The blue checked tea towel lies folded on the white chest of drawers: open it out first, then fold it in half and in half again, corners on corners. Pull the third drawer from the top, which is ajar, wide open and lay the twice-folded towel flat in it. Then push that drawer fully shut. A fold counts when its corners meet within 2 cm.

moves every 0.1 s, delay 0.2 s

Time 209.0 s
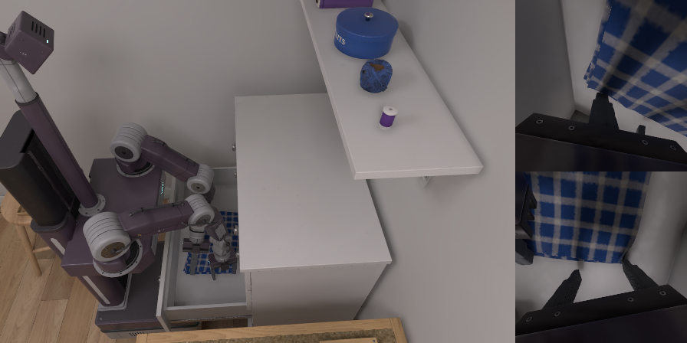C550 R459881416498600491595505532080e446751413 L423882417486573433597524506000e442769462

R499501498
R499503497
R499503497500500499500
R498503497
R497504498
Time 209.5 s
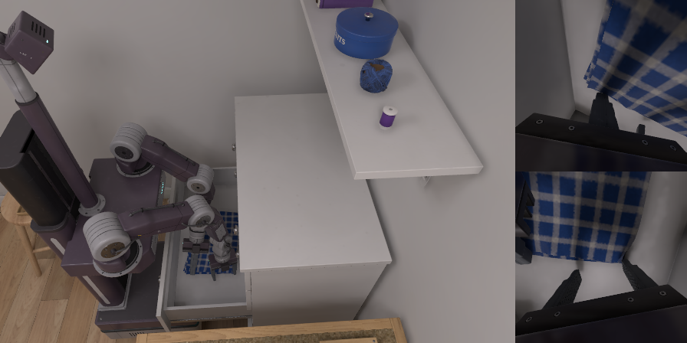C550 R459882415499600491595504532080e446752412 L423882417486573433597524506000e442769462

R498505499
R499504500
R499504500
R499505499
hold
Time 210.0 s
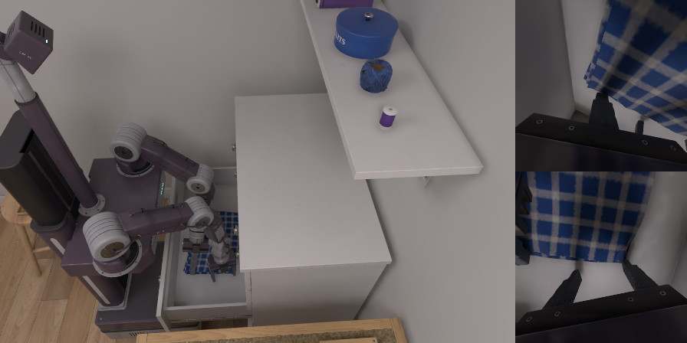C550 R458883415500600491595503532080e445753412 L423882417486573433597524506000e442769462

hold
L499501500
L497501500
L495501500500500501500
L494501500500500502500
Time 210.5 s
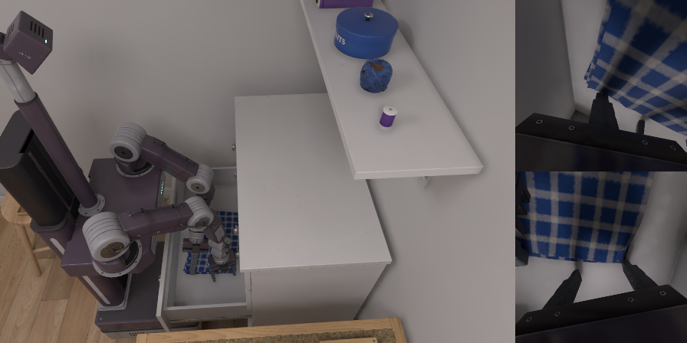C550 R459883415500600492595502532080e445754412 L423882417486573433597524506000e441769462

L494501500
L494501500
hold
hold
hold
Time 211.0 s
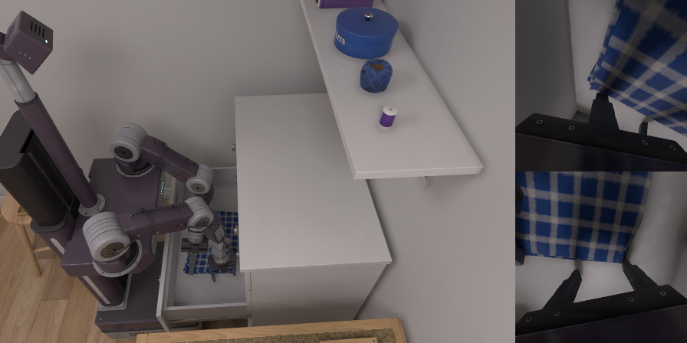C550 R459883415501600492595502532080e445754412 L421882417486573433597525506000e441769462

hold
R498502498
R498500498
R498499498
R499497499
R499496499
R499495499 L498501500
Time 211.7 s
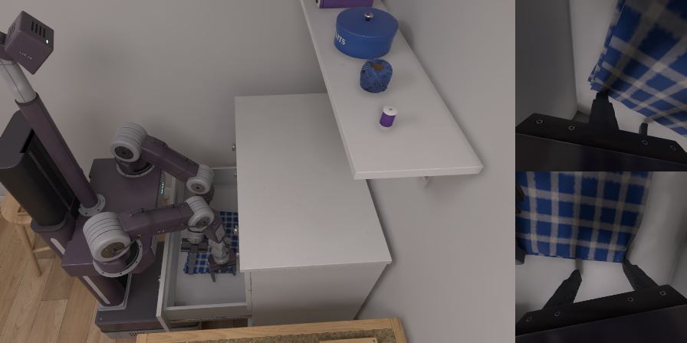C550 R458883415500600491595503532080e445753412 L421882417485572433597525506000e441769462

hold
hold
hold
R498500498
R497500496
R497502496
